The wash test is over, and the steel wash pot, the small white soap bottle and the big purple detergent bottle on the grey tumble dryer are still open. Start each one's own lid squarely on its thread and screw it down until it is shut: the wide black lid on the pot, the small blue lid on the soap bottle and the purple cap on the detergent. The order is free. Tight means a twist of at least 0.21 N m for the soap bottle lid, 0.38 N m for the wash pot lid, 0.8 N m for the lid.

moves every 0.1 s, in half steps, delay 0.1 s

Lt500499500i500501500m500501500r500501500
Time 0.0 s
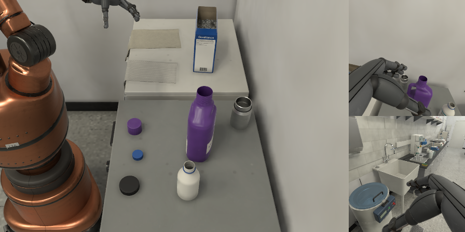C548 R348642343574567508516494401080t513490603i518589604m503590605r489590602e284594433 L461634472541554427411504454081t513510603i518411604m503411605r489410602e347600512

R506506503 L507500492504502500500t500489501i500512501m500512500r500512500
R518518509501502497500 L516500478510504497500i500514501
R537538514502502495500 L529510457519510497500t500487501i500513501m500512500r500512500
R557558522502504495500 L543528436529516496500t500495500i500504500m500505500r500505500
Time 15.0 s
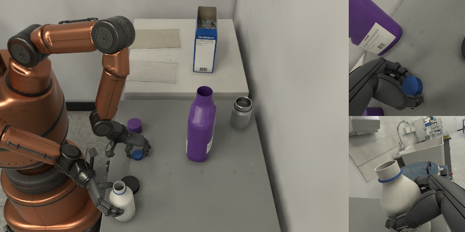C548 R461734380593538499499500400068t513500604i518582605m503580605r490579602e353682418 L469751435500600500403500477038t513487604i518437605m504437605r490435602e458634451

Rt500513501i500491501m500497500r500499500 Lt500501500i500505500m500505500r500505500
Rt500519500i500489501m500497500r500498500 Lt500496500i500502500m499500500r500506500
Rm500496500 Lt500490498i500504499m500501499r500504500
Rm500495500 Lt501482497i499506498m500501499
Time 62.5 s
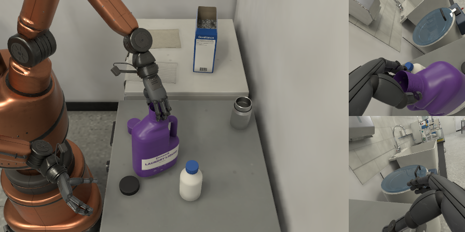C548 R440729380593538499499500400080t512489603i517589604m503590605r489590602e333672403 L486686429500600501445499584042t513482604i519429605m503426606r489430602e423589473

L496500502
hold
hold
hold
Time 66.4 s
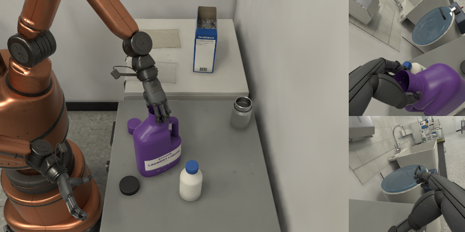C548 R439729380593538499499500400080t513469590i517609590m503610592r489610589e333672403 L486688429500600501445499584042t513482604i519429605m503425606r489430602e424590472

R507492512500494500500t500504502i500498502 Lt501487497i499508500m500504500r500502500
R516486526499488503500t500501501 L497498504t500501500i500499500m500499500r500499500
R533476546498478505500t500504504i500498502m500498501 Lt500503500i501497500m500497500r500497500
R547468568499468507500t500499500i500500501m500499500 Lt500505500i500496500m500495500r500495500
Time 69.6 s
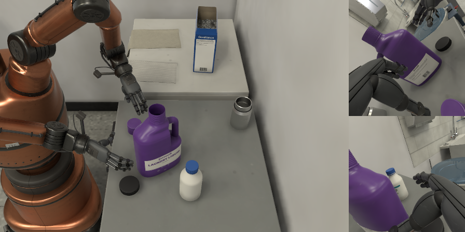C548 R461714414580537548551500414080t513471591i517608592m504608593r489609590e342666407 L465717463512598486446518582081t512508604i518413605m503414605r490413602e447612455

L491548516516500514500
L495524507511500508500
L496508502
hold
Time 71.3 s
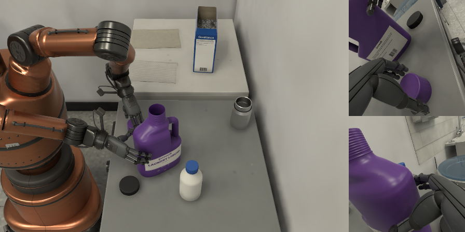C548 R475718422579537548552500414080t513476595i517601597m504603597r489603594e355672418 L461744467500600500445500583075t512504605i518416605m504416605r490416602e458638447

R500498500i501500500m500499500 L497514499
Rt500501500
Ri500501499 L500500500
Rt501502502i500494503m500496503r500495503 Lt500496500i500505500m500505500r500505500
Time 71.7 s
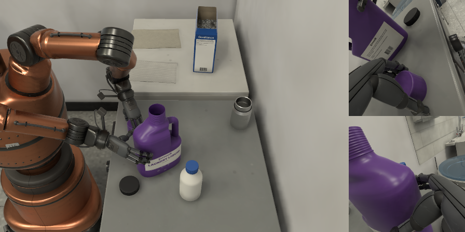C548 R476718422580537548552500414080t512478596i518601597m504601598r489603594e355672418 L461748467500600500445500583076t512505605i518416605m503416605r490416602e459641447

Rt500504503i500495503
Rt500504503r500495503 Lm500505500r500505500
Ri500497502m500496503r500496503 Lt500497500i500504500m500505500r500505500
Rt500502501i500496502m500496503r500496503 Lt500497500i500504500m500505500r500505500
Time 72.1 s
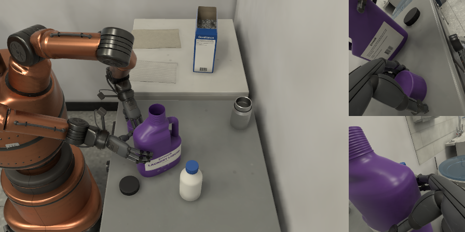C548 R475718422580537548552500414080t512481599i518596600m504597601r489598597e355672418 L461748467500600500445500583067t512501605i518421605m503421605r490421602e459641447

Rt500502501i500496503m500495503r500496503 Lt500497500i500505500m500505500r500505500
Rt500498499i500497502m500495503r500495503 Lt500497500i500504500m500505500r500505500
Rt500496498i500501499m500495502r500495502 Lt500497500i500504500m500505500r500505500
Rm500495501r500494502 Lt500497500i500505500m500505500r500505500
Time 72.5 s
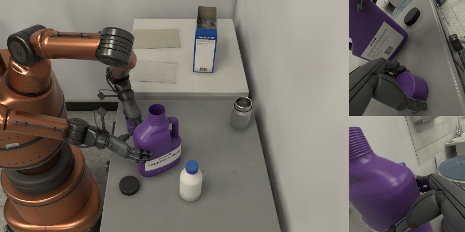C548 R475718422580537548551500414080t512482599i518594602m504592604r489593601e355672418 L461748467500600500445500583058t512497605i518427605m503427605r490427602e459641447

Rt500502501i500497501m500499500r500495501 Li500505500m500505500r500505500
Rt500508503i500494503m500498500 Lt500502500i500505500m500501500r500505500
Rt500514505i500491504m500496501 Li500505500r500505500
Rt500515504i500490503m500495501r500497501 Li500505500m500499500r500505500
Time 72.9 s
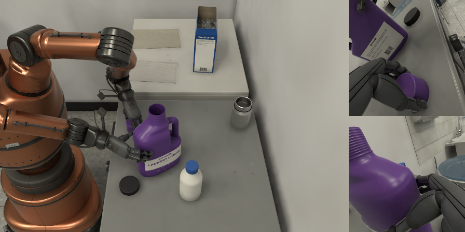C548 R475718422580537548551500414080t512485600i518592603m504591604r489588602e355672418 L461748467500600500445500583054t513497605i518432605m503430605r490433602e459641447

Lt500502500i500505500r500505500
Rt500509502i500491503m500495501r500498500 Li500501500m500501500r500503500
Rt500509502i500490503m500493500r500499500 Lt500493500i500502499m500503499r500501500
Lt500485500i500504499m500504499r500501500
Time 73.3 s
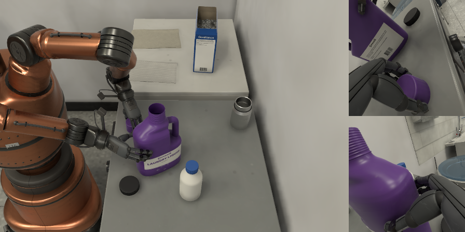C548 R475718422580537548551500414079t512495603i518587604m504587605r489585603e355672418 L461748467500600500445500583055t513501605i518436606m503430605r490437602e459641447

Rr500499500 Lt501482500i500508499m500505499r500503499
Rt501511502 Lt500485500i500509499
Lt500485499i499511498m500506499
Rr500499500
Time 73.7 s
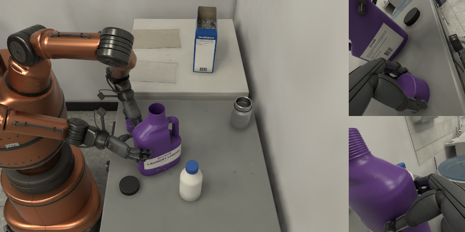C548 R475718422580537548551500414078t512495604i518586605m504585605r489584603e355672418 L461748467500600500445500583050t513497605i518436605m503432605r489436602e459641447

hold
Lm500504500
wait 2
L501500502
L502500504
hold
L501500502
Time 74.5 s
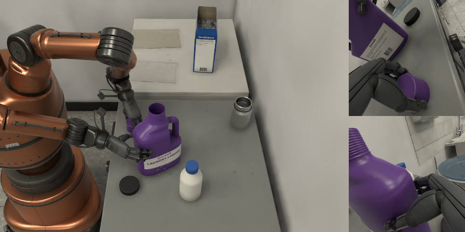C548 R475718422580537548551500414078t513495604i518586605m504585605r489584603e355672418 L461748468500600500445500583050t513497604i517437605m503433605r489437602e459641447

Lt499484500i500509499
L500500500
L500492500
L500476500
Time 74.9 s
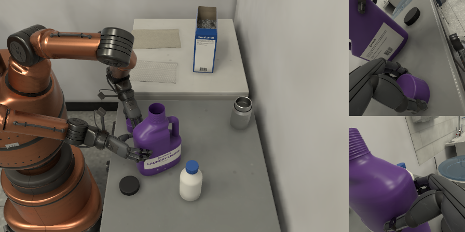C548 R475718422580537548551500414078t513495604i518586605m504585605r489584603e355672418 L461748468500600500445500583050t513497604i518437605m503433605r489437602e459642447

Rt500510502m500496501r500499500 L507454501
L517432502
Rt500513502i499489502m500491500 L530416505
Rt500515503i499487501r500499500 L543408504500498500500
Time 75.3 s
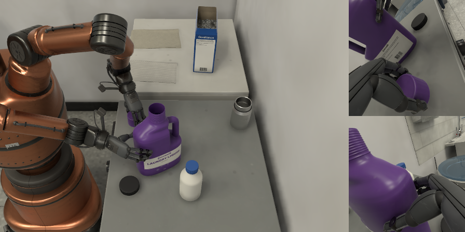C548 R475718422580537548551500414078t513495604i518586605m504585606r489583603e355672418 L464736468500600500445500583050t512497604i518437605m503433605r489437602e456631448

L547404502500490500500e442400519
L543400500500482500500e427396525
L534404496500476500500
L524414494500474500500
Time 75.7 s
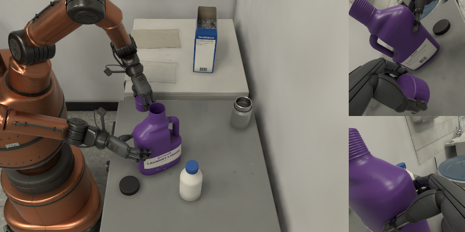C548 R475718422580537548551500414077t512493604i517584605m503583605r490583603e355672418 L473715468500600500437500578050t512497604i518437605m503433605r489437602e443609452

L520422494500476500500
Rt499515503i500489502m500493501r500499500 L513438495501478502500e417428639
L510448497500480500500e426452659
L512448501500482500500e434476628
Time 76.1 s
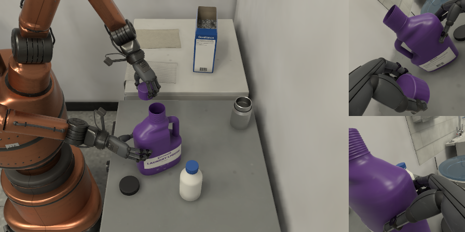C548 R475718422580537548552500414078t512493604i518584605m503584605r490582602e355672418 L476700467499600500424499565050t512497604i518437605m503433605r489437602e424590472

L512448498500484500500e446488581
L513450495502482499500e455490540
L512450493502478499500e458486506
L511450492499474498500
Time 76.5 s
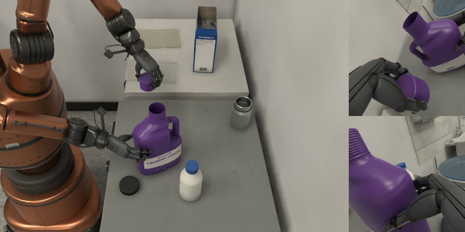C548 R475718422580537548551500414078t512494604i518584605m503584606r489582602e355672418 L479689466500600500416500554050t512497604i518437605m503433605r489437602e412586492

L510450490497474499500
L510456488498472501500
L508466485499470503500
L506472481498468501500
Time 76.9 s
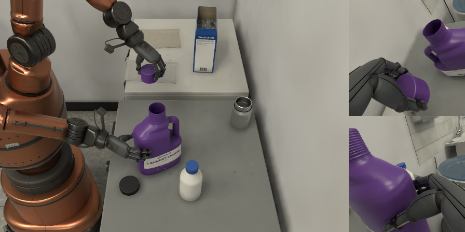C548 R475718422580537548551500414078t512494604i518585605m503584606r489582602e355672418 L481679464500600500407500536050t512497604i518437605m503433605r489437602e403583485

L503476480498466501500e473494435
L502478478500464500500e472498426
L501480477500462500500e473504415
L503482476498460501500e473510406
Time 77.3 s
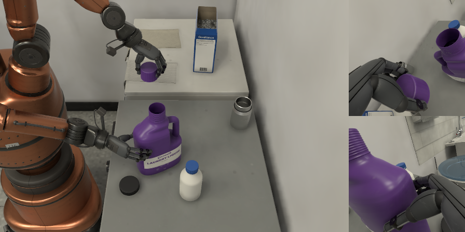C548 R475718422580537548551500414078t512494604i518584605m503584606r489582602e355672418 L482674460500600500401500511050t512497604i518437605m503433605r489437602e398581470

L500486475498460501500e475516409
L499492476499462503500e481516431
L499494478501466502500e490510464
L499494480500466500500e496504488
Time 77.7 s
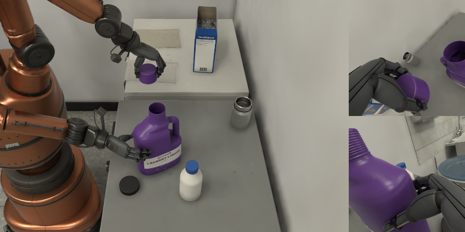C548 R475718422580537548551500414078t512494604i518584605m503584606r490582602e355672418 L482671454499600500401499483050t512497604i518437605m503433605r489437602e393584452

L500492479500464500500e501502497
L499492473498456501500e510500502
L499492469500450500500e523498508
L497492465500444500500e543498525
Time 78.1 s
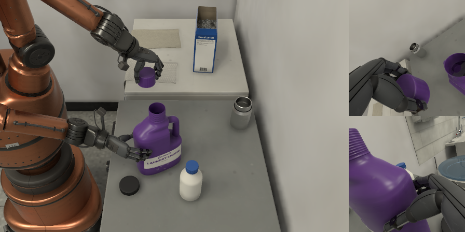C548 R475718422580537548551500414078t512494604i518584605m503584606r490582602e355672418 L481670449499600500411499455050t512497604i518437605m503433605r489437602e393585451

L498492462500438500500e573500547
L498492467500446500500e586504559
L499494478500460500500e586510563
L498494483500470500500e595520576
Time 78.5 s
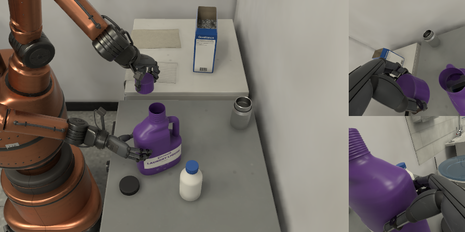C548 R475718422580537548551500414078t512493604i518584605m503584606r490582602e355672418 L481668441500600500435500424050t512497604i518437605m503433605r489437602e406585459

L499492485500472500500t498484500m501504499e617540592
L500494487500472500500e609552569
L499498478501462502500e595560526
L496496466501448502500e582560488
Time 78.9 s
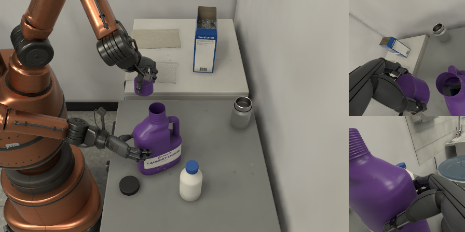C548 R475718422580537548551500414078t512494604i518584605m503584606r490582602e355672418 L481667438500600500454500411050t511498605i518437605m503433605r489437602e428592476

L495496460501440502500t501483500e563552460
Rt499514502r500499500 L496496462503438501500e542540446
L496494466503450501500e523528449
L497494477501466502500e510516463
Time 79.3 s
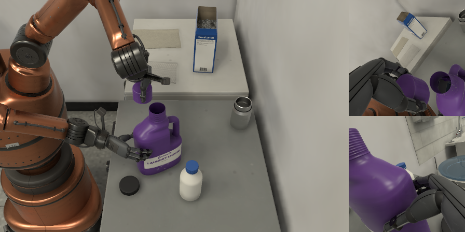C548 R475718422580537548551500414077t512494605i518584605m503584606r490582602e355672418 L481666429500600500496500400050t511498605i518437605m504433605r489437602e442603469

Rt499515502r500498500 L498496488500480500500e501506481
hold
hold
L507506505
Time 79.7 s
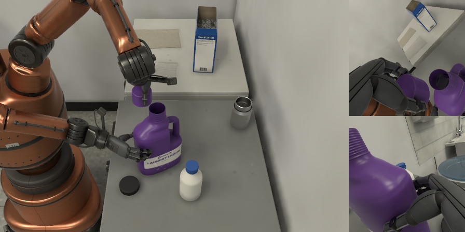C548 R475718422580537547551500414077t512494604i518584605m503583606r490581602e355672418 L480665427500600501509501400050t512498605i518437605m504433605r489437602e443605464

L517512507
L528520510e503506494
L534526513t502483500r501502500e502506492
L535528515e505508493
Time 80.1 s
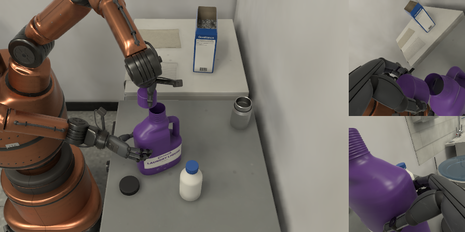C548 R475718422580537547551500414077t512494604i518584605m503583606r490581602e355672418 L485668429500600501508501400050t512498605i518437605m504433605r489437602e444607464

L533528514e507510492
L521524509e505508493
L509518504e502504495
L503510501e498500496
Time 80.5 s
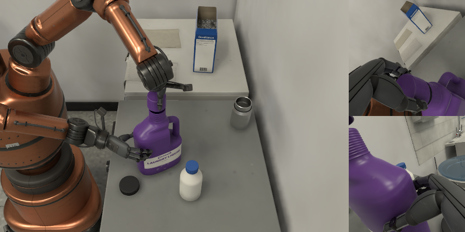C548 R475718422580537547551500414077t512494604i518584605m503583606r490581602e355672418 L491674431500600500508500400050t513497605i518437605m504433605r490436602e446609462

hold
hold
hold
L499504503
L499508503
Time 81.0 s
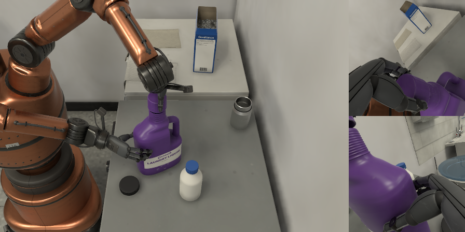C548 R475718422580537547551500414077t512494604i518584605m503583606r490581602e355672418 L491675431500600500508500400050t513497605i518437605m504433605r490436602e446609461

L498512501
L498512501
L498512501
L501512502
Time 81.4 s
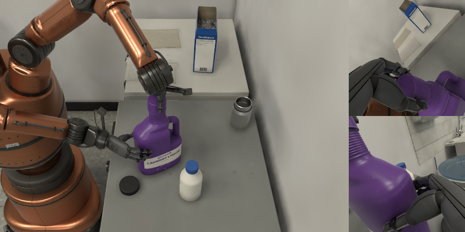C548 R475718422580537547551500414077t512494604i518584605m503583606r490581602e355672418 L490678431500600501508500400050t513497605i518437605m504433605r490436602e446609461

hold
hold
hold
L498508501
L498516501
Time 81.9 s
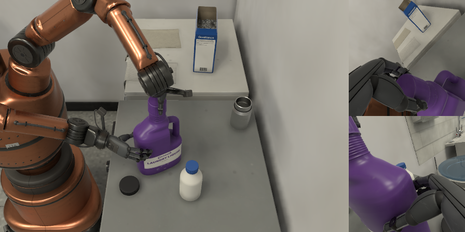C548 R475718422580537547551500414077t512494604i518584605m503583606r490581602e355672418 L491679431500600500508500400050t513497605i518437605m504433605r490436602e447610461

L500522500
L500524500
L500522500
L498518501
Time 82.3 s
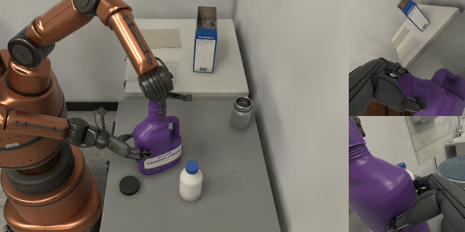C548 R475718422580537547551500414077t512494604i518584605m503583606r490581602e355672418 L491684431500600501508501400050t513497605i518437605m504433605r490436602e448611460

L498512501
hold
L501506502498500501500
hold
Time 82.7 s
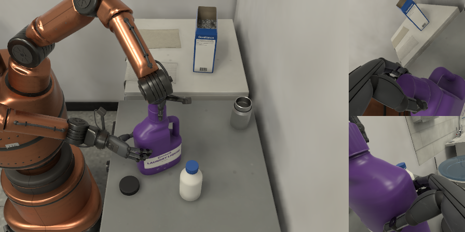C548 R475718422580537548551500414077t512494604i518584605m503583606r490581602e356672418 L490686431500600501508501400050t513497605i518437605m504433605r490437602e448612460

hold
L502504499500524500500t500481499i499510498m500505499r500503500
L504506498500548500500t500478498i499512497m500506498e489482513
L503506496500568500500
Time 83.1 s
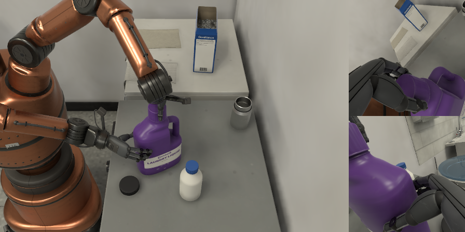C548 R475718422580537548551500414077t512494604i518584605m503583606r490581602e355672418 L491686431500600500502500400050t513497605i518437605m504433605r490437602e447611461

L504504495498580501500t499477499r500504500
L504504495497586499500
L502504495499588498500
Rt499514502m501493500r500497501 L502504495499586498500e459460529
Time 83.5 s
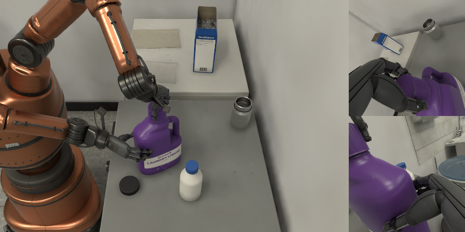C548 R475718422580537548551500414077t512494604i518584605m503583606r490581602e356672418 L491686430500600500449500414050t513498605i517438605m503434604r489438602e441603465

L502504495500586500500
L501504497500586500500
Ri499490501r500499500 L501502497497586499500
L500502496497588499500
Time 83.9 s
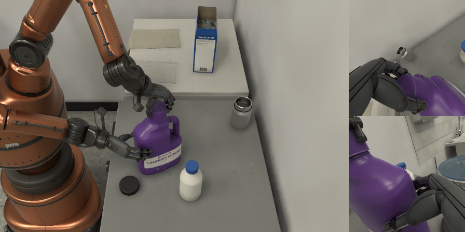C548 R475718422580537548551500414077t512494604i518584605m504583606r490581603e356672418 L491686429500600500408500462050t513498605i517438605m503435604r489438603e431594470

L501502497499584498500t498476498i500510498r501504499
L499502498500566500500
L500502500500548500500
L502502499499540498500
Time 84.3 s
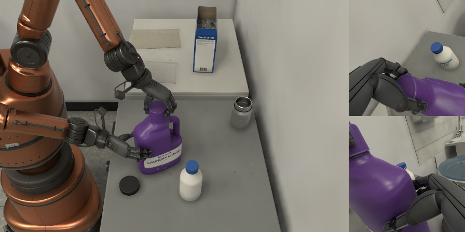C548 R476718422580537548551500414077t513494604i518584605m504583606r489581603e356672418 L490686428500600500402500518050t513499604i517438605m503435604r489439602e423589472

L501502502498540501500
L501502502498536501500
L504502500499526498500
L504500500499518498500
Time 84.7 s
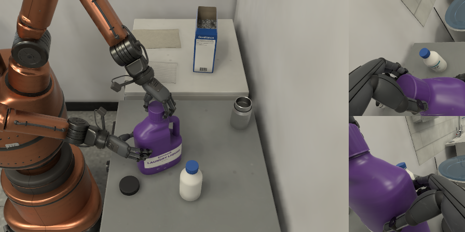C548 R476718422580537548551500414077t513494604i518584605m504583606r490581603e356672418 L490686428500600500411500545050t514499604i517438605m503435604r490439602e422589473

L507500501500512500500t497476499m500503500r501503500e505502504
hold
L503500501500504500500
hold
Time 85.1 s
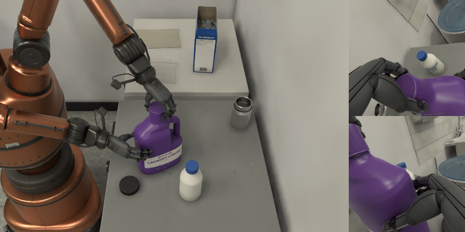C548 R476718422580537548551500414077t513494604i518584605m504583606r490581603e356672418 L490686427500600500415500553050t514499604i517439605m503435604r490439602e423589473

hold
Lt496476498
hold
hold
Rt497514502i500490501m499494500r500498500 L503502501500506500500
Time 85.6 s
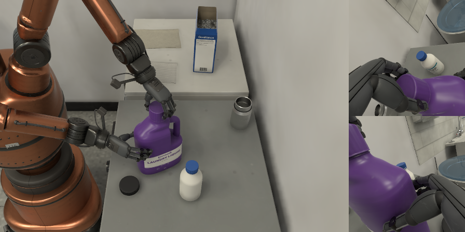C548 R476718422580537548551500414077t513494604i518584605m504583606r490581603e356672418 L490686427500600500415500553050t514499604i517438605m503435604r490439603e423589473

L503500501499510498500
L505500502499514498500e507504510
L505500502500514500500
L503498501500516500500t500476499m500504500r500504499
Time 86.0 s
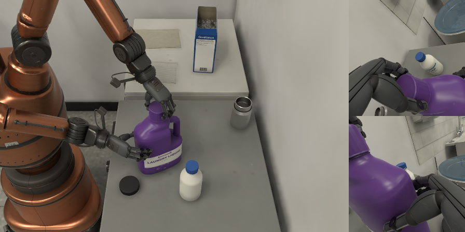C548 R476718422580537548551500414077t512494604i518583604m503583606r489580603e356672419 L490687428501600500418501557050t514499604i517438605m503435604r490439603e424588474

L507500501497516499500
L504500503497520499500
L501500502499534498500
L501500502499548498500
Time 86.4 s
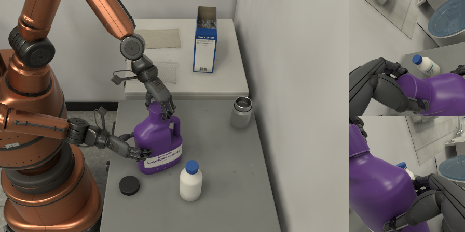C548 R476718422580537548551500414076t513494604i518583604m503583606r489580602e356672418 L489687427500600500426500567050t516499604i517438605m503435605r490440602e424590476

L503500501499554498500t496476499i500511498r500502499e525514516
L501500502499554498500
L501500502499554498500e529518512
L502500504499554498500t494476499m501504499r500503499
